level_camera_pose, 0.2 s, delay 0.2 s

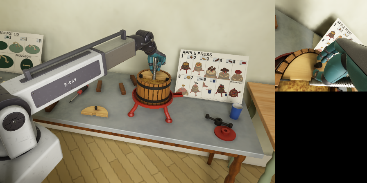R 111 519 1044, 10 99 -9, 57 2 82, 27, tips 15 26 122, 23 68 123, 6 69 123, -8 30 73, -18 32 66. Base. Camera 771, 2 53 84, 100 -3 0
R528630511510599491557502582027t500500500i500500500m500500500r500500500l500500500 B500500500

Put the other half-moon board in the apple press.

R525621513510599491553502585027t500501500r500501504l500501503
